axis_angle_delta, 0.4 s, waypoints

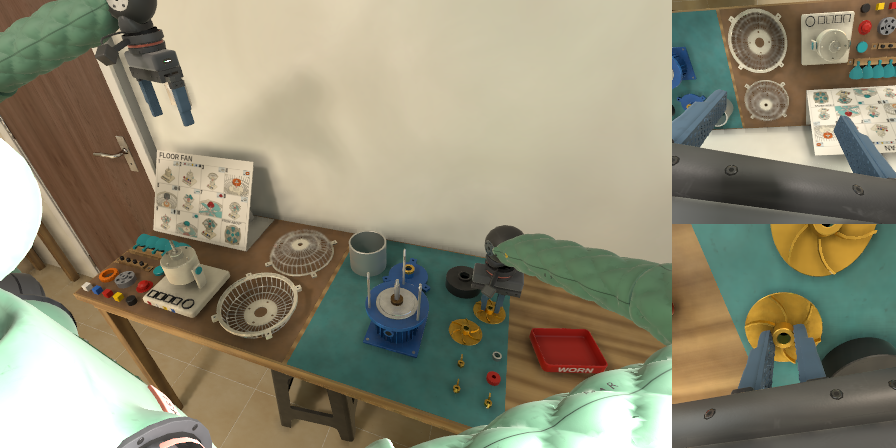R 829 -282 803, 0 0 -100, -21 98 0, 21. L 516 350 1334, 0 0 -100, 8 100 0, 110. Base. Camera 108 -363 1571, 64 49 -59, 56 -82 -8

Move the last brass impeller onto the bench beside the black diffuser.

right position: 0.0 0.0 0.0; rotation: 0.01 -0.99 0.14 0.2; gripper: 3.2
left position: 0.1 0.0 0.0; rotation: 0.27 0.45 0.85 0.9
base: 0.0 0.0 0.0
